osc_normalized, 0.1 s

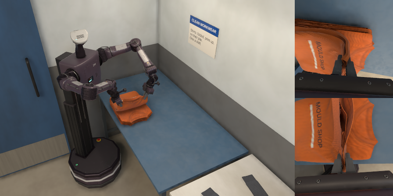R 336 54 963, 7 38 -92, 78 -59 -19, 8. L 467 229 962, -30 -21 -93, 79 -60 -12, 8. Base. Camera 1277 -1354 2237, -36 73 -58, 90 43 -1

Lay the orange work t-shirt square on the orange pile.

[0.015, -0.015, -0.024, 0.009, 0.015, -0.001, 0.92, 0.016, -0.016, -0.030, 0.014, 0.012, 0.001, 0.91, 0.000, 0.000, 0.000]
